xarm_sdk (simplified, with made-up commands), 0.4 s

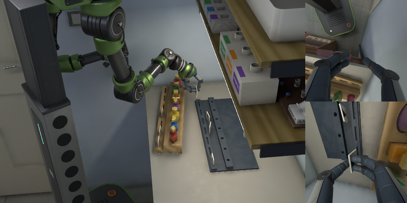R 597 -67 914, 26 -17 -95, -82 49 -31, 0, tips 0 -18 146, 12 -2 138, -12 -2 138. L 329 192 939, 0 0 -100, 37 93 0, 31, tips 0 25 146, 12 -23 147, -12 -24 147. Base. Camera -471 -1441 2108, 42 70 -59, 84 -54 -5
right.set_servo_cartesian([596.9, -67.0, 913.5, -161.8, -0.6, -121.0])
right.set_gripper_position(0)
right.move_thumb(0.0, -17.9, 145.7)
right.move_index(11.5, -2.2, 138.3)
right.move_middle(-11.5, -2.3, 138.0)
left.set_servo_cartesian([329.1, 192.4, 939.2, -179.8, 0.0, 158.4])
left.set_gripper_position(211)
left.move_thumb(0.0, 24.8, 145.6)
left.move_index(11.5, -23.4, 146.8)
left.move_middle(-11.5, -23.9, 146.7)
base.move(0.0, 0.0, 0.0)

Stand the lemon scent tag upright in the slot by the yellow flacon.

right.set_servo_cartesian([504.7, -77.2, 963.2, -161.7, -2.7, -123.2])
right.move_thumb(0.0, -7.1, 142.8)
right.move_index(11.5, -10.0, 133.5)
right.move_middle(-11.5, -9.1, 134.2)
left.set_servo_cartesian([329.3, 192.2, 939.2, -179.8, 0.0, 158.4])
left.set_gripper_position(212)
left.move_thumb(0.0, 24.7, 145.7)
left.move_index(11.5, -23.0, 146.9)
left.move_middle(-11.5, -24.0, 146.6)
base.move(0.2, 0.0, 0.0)
